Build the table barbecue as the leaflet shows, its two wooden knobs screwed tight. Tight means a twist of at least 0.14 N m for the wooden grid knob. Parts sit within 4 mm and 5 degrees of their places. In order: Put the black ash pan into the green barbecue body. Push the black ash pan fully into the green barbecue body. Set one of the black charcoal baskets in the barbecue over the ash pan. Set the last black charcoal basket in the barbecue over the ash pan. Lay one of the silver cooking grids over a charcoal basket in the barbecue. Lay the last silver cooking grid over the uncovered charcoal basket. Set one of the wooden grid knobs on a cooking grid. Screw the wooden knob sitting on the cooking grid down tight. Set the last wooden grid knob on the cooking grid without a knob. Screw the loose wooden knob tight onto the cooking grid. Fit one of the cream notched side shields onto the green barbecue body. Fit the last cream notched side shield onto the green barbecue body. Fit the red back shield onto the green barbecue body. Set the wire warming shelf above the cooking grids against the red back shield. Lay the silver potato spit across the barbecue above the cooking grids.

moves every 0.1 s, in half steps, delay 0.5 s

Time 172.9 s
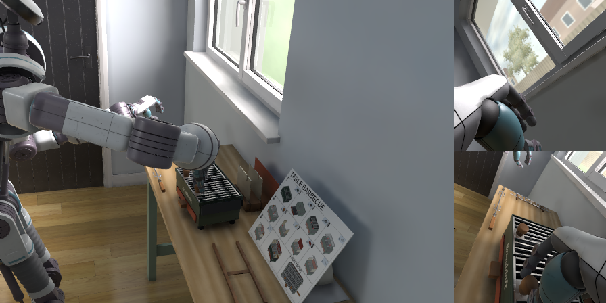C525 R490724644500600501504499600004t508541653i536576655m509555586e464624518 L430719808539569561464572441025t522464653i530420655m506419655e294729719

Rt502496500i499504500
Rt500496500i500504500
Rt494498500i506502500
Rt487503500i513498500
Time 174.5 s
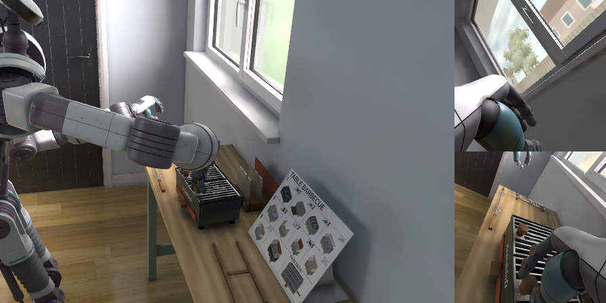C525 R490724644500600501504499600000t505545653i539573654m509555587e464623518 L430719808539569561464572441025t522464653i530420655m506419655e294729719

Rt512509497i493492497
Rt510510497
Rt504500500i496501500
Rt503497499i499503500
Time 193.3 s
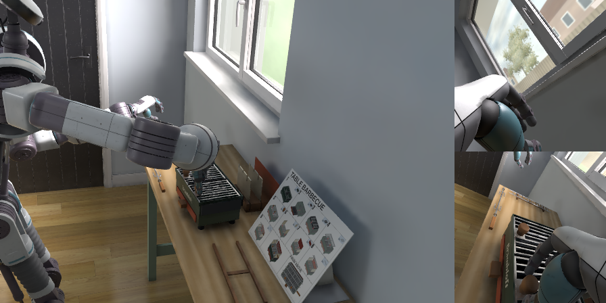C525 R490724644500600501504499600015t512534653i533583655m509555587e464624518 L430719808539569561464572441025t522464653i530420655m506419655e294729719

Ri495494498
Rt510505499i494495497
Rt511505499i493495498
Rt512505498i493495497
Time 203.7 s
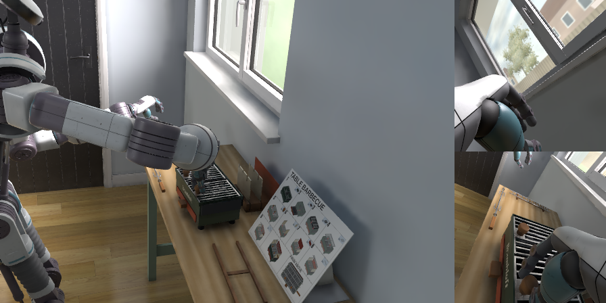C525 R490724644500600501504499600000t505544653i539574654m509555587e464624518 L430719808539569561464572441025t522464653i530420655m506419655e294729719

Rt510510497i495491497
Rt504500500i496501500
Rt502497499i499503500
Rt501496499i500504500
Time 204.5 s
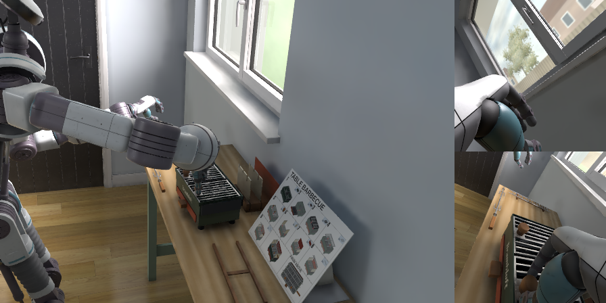C525 R490724644500600501504499600013t520535653i523582654m509555587e464624518 L430719808539569561464572441025t522464653i530420655m506419655e294729719

Rt491510500i509491500
Rt500510500i500491499
Rt508511499i495489497
Rt509510499i494490497
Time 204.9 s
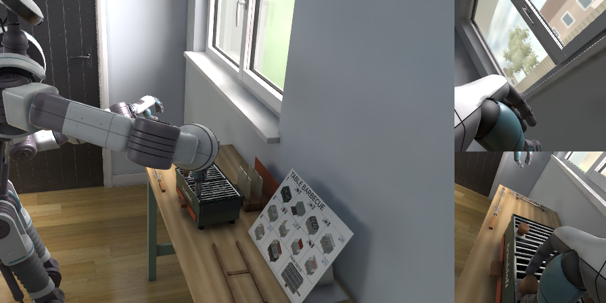C525 R490724644500600501504499600017t514533653i531584654m509555587e464624518 L430719808539569561464572441025t522464653i530420655m506419655e294729719

Rt509506500i495493498
Rt510505500i495494498
Rt511504499i494494498
Rt512505498i493495497
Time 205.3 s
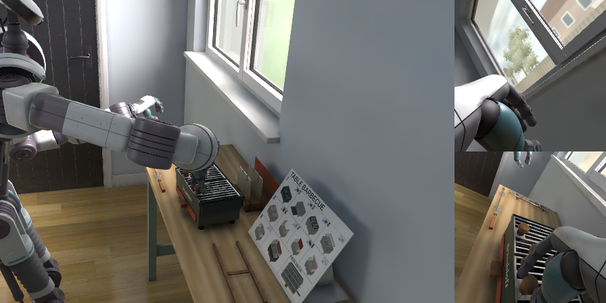C525 R490724644500600501504499600000t503544653i541573654m509555587e464624518 L430719808539569561464572441025t522464653i530420655m506419655e294729719

Rt513506498i492494497
Rt513507498i492494497
Rt513508497i493492497
Rt512510497i495491497
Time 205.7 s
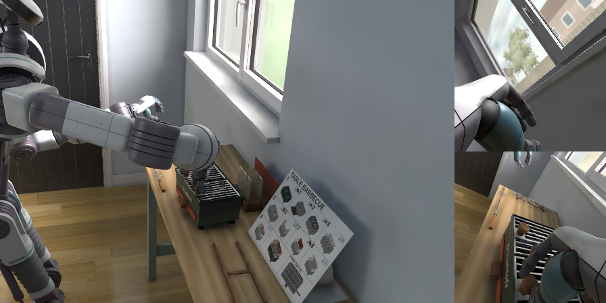C525 R490724644500600501504499600001t506543653i538574655m509555587e464624518 L430719808539569561464572441025t522464653i530420655m506419655e294729719

hold
Rt503498500i498502500
Rt501496499i499505500
Rt499496500i501504500
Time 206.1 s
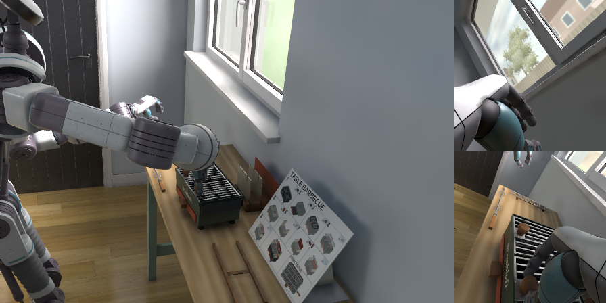C525 R490724644500600501504499600010t514538653i529580655m509555587e464624518 L430719808539569561464572441025t522464653i530420655m506419655e294729719

Rt493499500i507501500
Rt486504500i514496500
Rt483509500i516492500
Rt488510500i512491500
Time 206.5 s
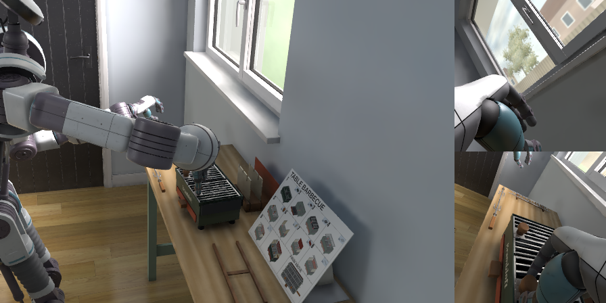C525 R490724644500600501504499600013t521535653i523582654m509555587e464624518 L430719808539569561464572441025t522464653i530420655m506419655e294729719

Rt497509499i504491499
Rt505510499i496490498
Rt509510499i493489497
Rt509506500i494493498
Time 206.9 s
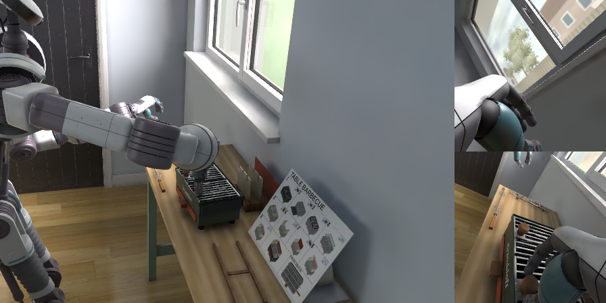C525 R490724644500600501504499600014t510535653i534583655m509555587e464624518 L430719808539569561464572441025t522464653i530420655m506419655e294729719

Rt509505500i495494498
Rt511505500i495494498
Rt511505499i494495498
Rt513506498i493495497
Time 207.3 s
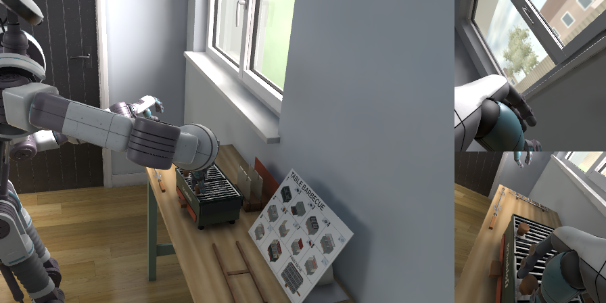C525 R490724644500600501504499600000t504545653i540573654m509555587e464624518 L430719808539569561464572441025t522464653i530420655m506419655e294729719

R500502500t513507498i492494497
Rt513508497i493493497
Rt512509497i494491497
Rt510510497i496491497
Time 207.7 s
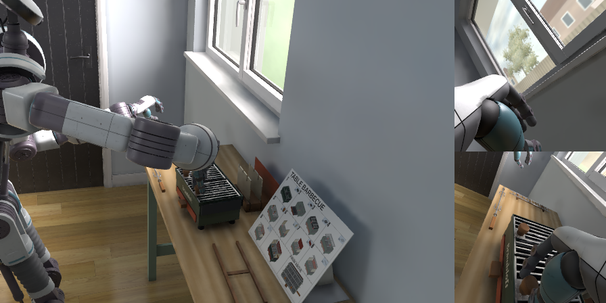C525 R490724644500600501504499600002t506543653i537574655m509555587e464624518 L430719808539569561464572441025t522464653i530420655m506419655e294729719

Rt504499500i497501500
Rt502497500i499504500
Rt501496499i500505500
Rt496498500i504503500
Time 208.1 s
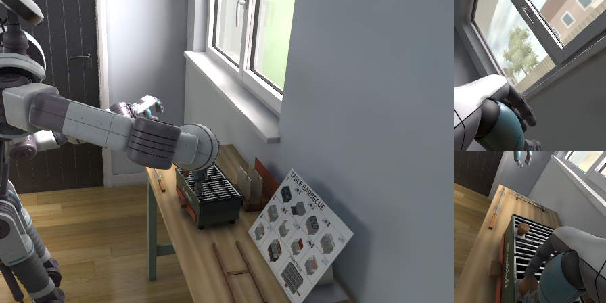C525 R490724644500600501504499600010t515538653i529580655m509555587e464624518 L430719808539569561464572441025t522464653i530420655m506419655e294729719

Rt488501500i511499500
Rt483507500i516493500
Rt485510500i515491500
Rt493510499i507491499
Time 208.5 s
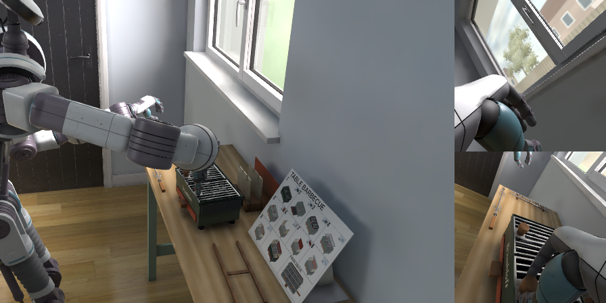C525 R490724644500600501504499600014t521535653i523583655m509555587e464624518 L430719808539569561464572441025t522464653i530420655m506419655e294729719

Rt503510499i499490498
Rt508511499i494489498
Rt510507500i494492498
Rt509505500i495494498
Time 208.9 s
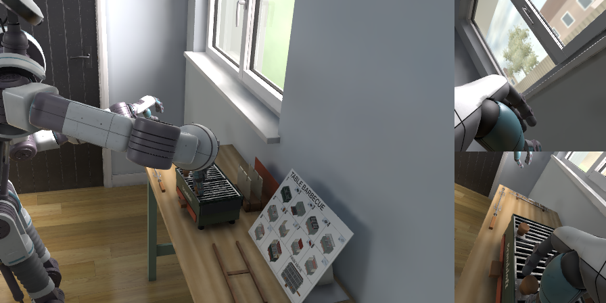C525 R490724644500600501504499600012t506536653i538581655m509555587e464624518 L430719808539569561464572441025t522464653i530420655m506419655e294729719

Rt510505500i495495498
Rt511505499i494495498
Rt512505498i493495497
Rt513506498i493494497
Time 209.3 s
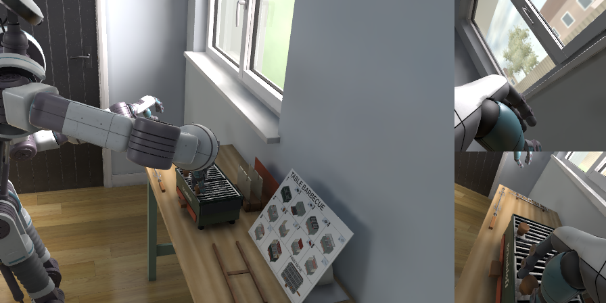C525 R490724644500600501504499600000t504545653i540572654m509555587e464624518 L430719808539569561464572441025t522464653i530420655m506419655e294729719

Rt514507497i493493497
Rt513509497i493492497
Rt511510497
Rt505500500i496501500
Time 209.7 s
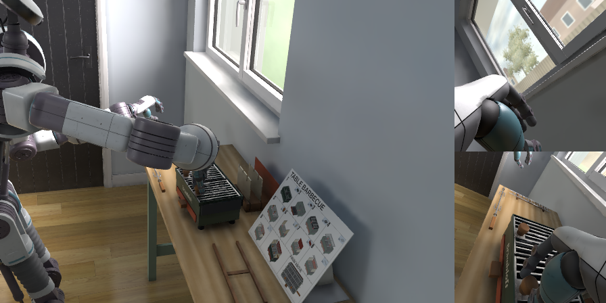C525 R490724644500600501504499600004t508541653i536576655m509555587e464624518 L430719808539569561464572441025t522464653i530420655m506419655e294729719

Rt502498500i498503500
Rt501496500i499505500
Rt498497500i502503500
Rt492500500i509500500
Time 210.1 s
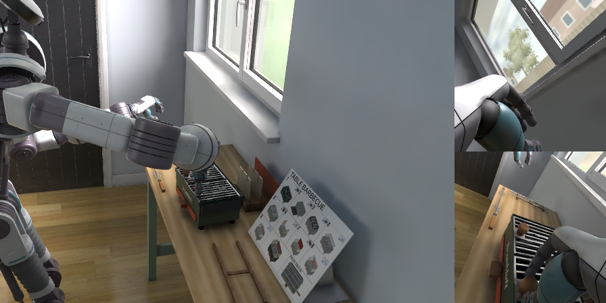C525 R490724644500600501504499600011t517537653i527580654m509555587e464624518 L430720808539569561464572441025t522464653i530420655m506419655e294729719

Rt485505500i515495500
Rt484509500i516492500
Rt489510499i510491499
Rt499510499i502491499
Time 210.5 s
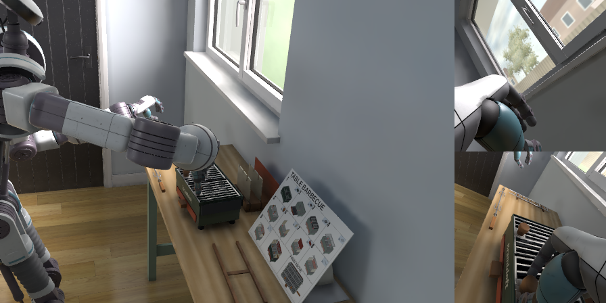C525 R490724644500600501504499600015t521534653i523584654m509555587e464624518 L430719808539569561464572441025t522464653i530420655m506419655e294729719

Rt506511499i495490498
Rt509510499i493490498
Rt509506500i495493498
Rt510505500i496494498
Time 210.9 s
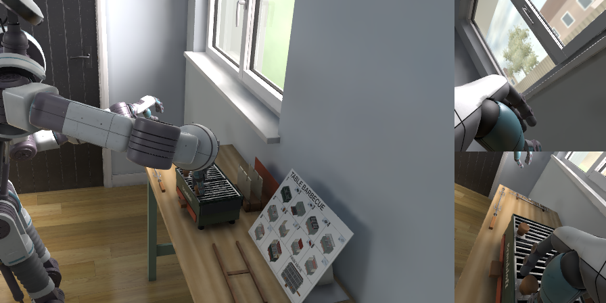C525 R490724644500600501504499600009t504538654i541579655m509555587e464624518 L430719808539569561464572441025t522464653i530420655m506419655e294729719

Ri496494498
Rt511506499i495494497
R500502500t511506498i494494497
Rt511506498i494494497
